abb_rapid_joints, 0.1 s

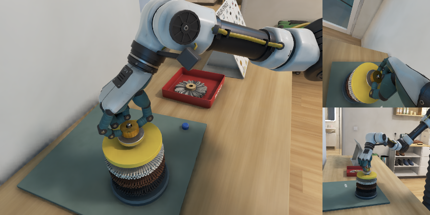R joints 19 35 91 45 -75 -16, 522 -402 953, 0 0 -100, 96 29 0, 19, tips 17 23 106, 17 70 108, 6 43 65, -9 41 58, -21 40 52. Torso joints 435. Base. Camera 513 -91 1250, -15 -77 -62, -97 24 -6
MoveAbsJ [19.1,34.5,91.2,44.6,-74.5,-15.8], vmax, fine, tool0;
g_MoveTo 18.7;
Set_thumb [16.5,23.0,106.5];
Set_index [16.8,70.0,107.9];
Set_middle [6.3,43.3,65.1];
Set_ring [-9.4,40.6,57.7];
Set_little [-21.1,40.3,52.4];
Set_torso [435.4];
Set_base [0.0,0.0,0.0];

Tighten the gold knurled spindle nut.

MoveAbsJ [16.5,27.5,95.8,20.5,-75.2,12.3], vmax, fine, tool0;
g_MoveTo 3.9;
Set_thumb [18.0,31.1,104.2];
Set_index [19.0,59.6,104.2];
Set_middle [6.3,43.8,63.4];
Set_ring [-9.9,41.4,56.4];
Set_little [-20.9,40.6,51.9];
Set_base [0.0,0.1,0.0];
